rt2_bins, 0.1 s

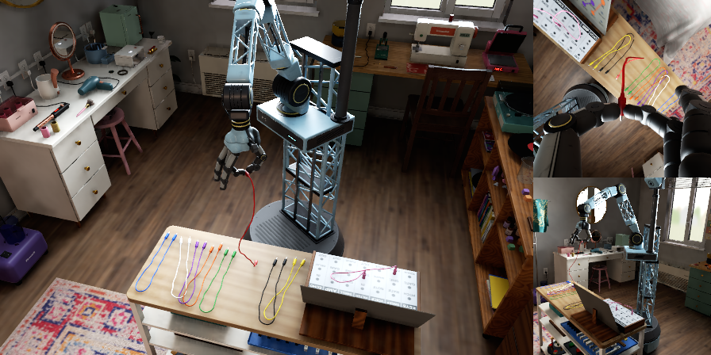R 569 371 504, 2 13 -99, 98 -21 0, 3, tips 0 -15 158, 30 94 177, 0 12 161, -30 94 176. Base. Camera 1189 1318 1410, -46 -62 -63, -80 60 0

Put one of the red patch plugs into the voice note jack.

0 118 135 112 144 124 124 255 128 128 128 128 128 128 128 128 128 128 128 128 128 128 128
